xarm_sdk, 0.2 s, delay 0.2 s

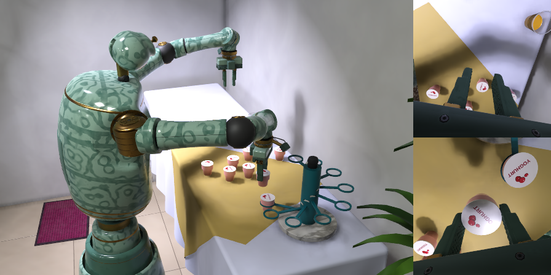R 544 -145 128, 1 1 -100, -60 -80 -1, 50. L 595 382 306, 0 -1 -100, 100 -9 0, 30. Base. Camera -16 -1417 928, 24 87 -43, 96 -28 -2
right.set_servo_cartesian([543.6, -145.0, 127.6, -179.4, 0.0, -36.9])
right.set_gripper_position(388)
left.set_servo_cartesian([595.4, 382.3, 305.7, -180.0, 0.5, 84.9])
left.set_gripper_position(234)
base.move(0.0, 0.0, 0.0)

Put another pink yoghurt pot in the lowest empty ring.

right.set_servo_cartesian([517.1, -261.3, 141.8, -179.9, 0.0, -36.9])
right.set_gripper_position(374)
left.set_servo_cartesian([595.2, 382.2, 305.9, -180.0, 0.5, 84.9])
base.move(-0.1, 0.0, 0.0)
